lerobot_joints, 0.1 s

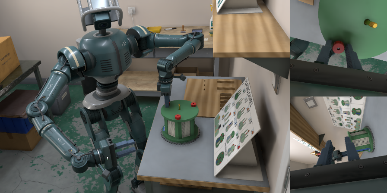R joints 65 54 -85 64 3 66 -22, 565 -239 186, 27 96 -1, -1 -1 -100, 30. L joints 92 37 -95 116 -91 86 -57, 387 110 155, 1 1 -100, 70 -72 0, 34. Torso joints 452. Base. Camera 1310 -680 905, -71 50 -50, 62 78 -8
{"right_j1.pos": 64.8, "right_j2.pos": 54.3, "right_j3.pos": -85.3, "right_j4.pos": 64.0, "right_j5.pos": 2.8, "right_j6.pos": 65.6, "right_j7.pos": -22.0, "right_grip.pos": 27, "left_j1.pos": 92.1, "left_j2.pos": 37.0, "left_j3.pos": -95.0, "left_j4.pos": 116.4, "left_j5.pos": -90.8, "left_j6.pos": 86.1, "left_j7.pos": -56.5, "left_grip.pos": 31, "t1.pos": 451.8, "forward.pos": 0.0, "left.pos": 0.0, "turn_left.pos": 0.0}

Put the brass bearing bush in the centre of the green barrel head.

{"right_j1.pos": 64.9, "right_j2.pos": 54.3, "right_j3.pos": -85.3, "right_j4.pos": 64.1, "right_j5.pos": 2.8, "right_j6.pos": 65.5, "right_j7.pos": -22.0, "right_grip.pos": 27, "left_j1.pos": 93.3, "left_j2.pos": 38.5, "left_j3.pos": -94.0, "left_j4.pos": 116.8, "left_j5.pos": -89.3, "left_j6.pos": 87.2, "left_j7.pos": -57.7, "left_grip.pos": 44, "t1.pos": 451.9, "forward.pos": 0.0, "left.pos": 0.0, "turn_left.pos": 0.0}
